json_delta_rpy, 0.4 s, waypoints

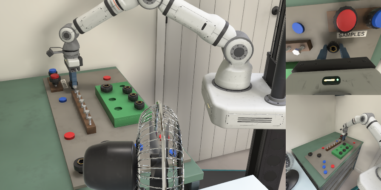R 744 -63 43, 1 1 -100, 38 -92 0, 40. Camera 423 1285 658, 1 -89 -45, -100 -1 1

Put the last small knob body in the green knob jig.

{"arm": {"position": {"x": -0.6, "y": 0.4, "z": 9.2}, "grip": 0.25}}
